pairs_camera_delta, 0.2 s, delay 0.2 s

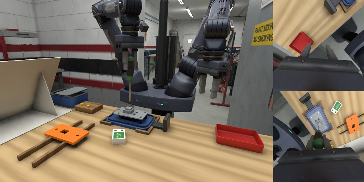R -27 -99 629, -2 96 28, -76 17 -63, 29. L 267 6 579, -1 96 28, -27 -27 92, 52. Base. Camera 1198, 1 -96 -28

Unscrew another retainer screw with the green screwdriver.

R: position x=+23 y=+1 z=-4 rotation rx=-0.5 ry=+52.4 rz=+15.3 grip=-29 | L: position x=+0 y=+0 z=+0 | base forward=+0 left=+0 turn_left=+0.0
